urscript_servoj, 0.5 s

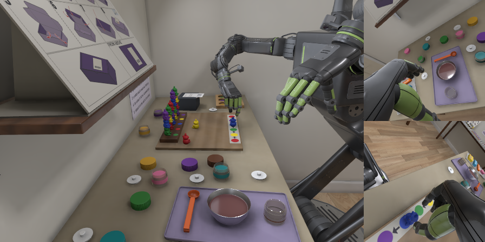R joints 96 59 -107 117 118 -53 -56, 353 -147 83, 0 0 -100, -19 98 0, 22, tips 15 21 125, 15 73 125, 6 44 74, -10 41 66, -22 39 59. L joints 37 86 -4 118 84 -88 28, 397 400 273, 0 0 -100, -100 0 0, 96, tips 15 12 123, 21 -106 124, 4 -106 125, -13 -107 122, -28 -104 102. Torso joints 349. Base. Camera 714 834 458, -12 -92 -37, -99 15 -6
servoj([1.6762, 1.0301, -1.8691, 2.0487, 2.0629, -0.9270, -0.9790]) # right
rq_move(196) # right
set_thumb([0.015, 0.021, 0.125]) # right
set_index([0.015, 0.073, 0.125]) # right
set_middle([0.006, 0.044, 0.074]) # right
set_ring([-0.010, 0.041, 0.066]) # right
set_little([-0.022, 0.039, 0.059]) # right
servoj([0.6396, 1.4984, -0.0765, 2.0600, 1.4693, -1.5326, 0.4937]) # left
rq_move(0) # left
set_thumb([0.015, 0.012, 0.123]) # left
set_index([0.021, -0.106, 0.124]) # left
set_middle([0.004, -0.106, 0.125]) # left
set_ring([-0.013, -0.107, 0.122]) # left
set_little([-0.028, -0.104, 0.102]) # left
set_torso([0.349])
set_base([0.000, 0.000, 0.0000])

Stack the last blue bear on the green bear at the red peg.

servoj([1.6170, 1.0141, -1.8824, 2.0272, 2.0256, -0.8846, -0.9993]) # right
rq_move(217) # right
set_thumb([0.015, 0.027, 0.125]) # right
set_index([0.015, 0.068, 0.125]) # right
set_little([-0.021, 0.039, 0.059]) # right
